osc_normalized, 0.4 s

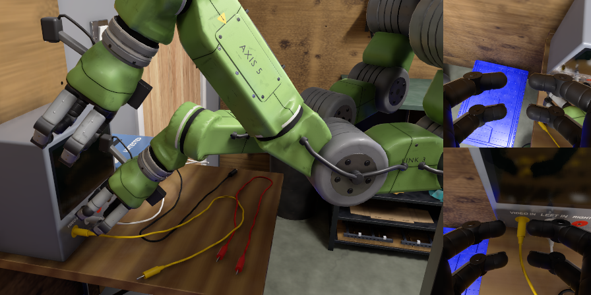R 627 205 944, 74 6 -67, 8 -100 1, 19, tips 19 -18 130, 18 17 131, -18 18 131, -18 -18 130. L 575 337 1133, 60 8 -80, 14 -99 1, 19, tips 18 18 130, 18 -17 131, -18 -18 130, -18 18 131. Base. Camera 288 749 1324, 18 -91 -38, -98 -20 1

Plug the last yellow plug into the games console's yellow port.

[-0.399, 0.058, 0.030, -0.047, 0.231, 0.497, 0.69, 0.000, 0.000, 0.000, 0.000, 0.000, 0.000, 0.000, 0.000, 0.000, 0.000, 0.000, 0.000, 0.000, 0.000, 0.000, 0.000, 0.000, 0.000, 0.69, 0.000, 0.000, 0.000, 0.000, 0.000, 0.000, 0.000, 0.000, 0.000, 0.000, 0.000, 0.000, 0.000, 0.000, 0.000]
